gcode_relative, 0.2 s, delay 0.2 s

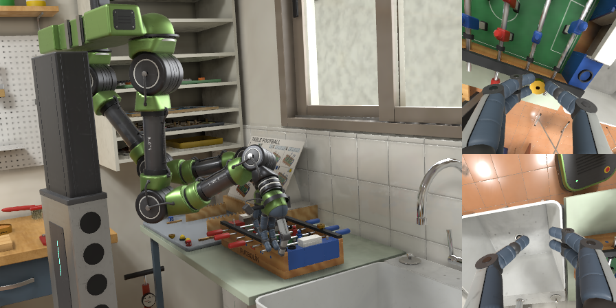R 217 -536 156, 0 0 -100, 24 97 0, 31, tips 0 -24 145, 12 24 146, -12 24 146. L 360 -337 126, -1 2 -100, 8 -100 -2, 16, tips 0 17 145, 12 -15 146, -12 -18 146. Base. Camera -653 -1521 589, 60 79 -13, 79 -61 -7

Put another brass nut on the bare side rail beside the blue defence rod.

T1 G91 G1 X0.0 Y0.0 Z0.0 A0.0 B0.0 C0.0 S31.5
T2 G91 G1 X0.6 Y-0.8 Z-1.7 A0.0 B0.0 C0.0 S1.1
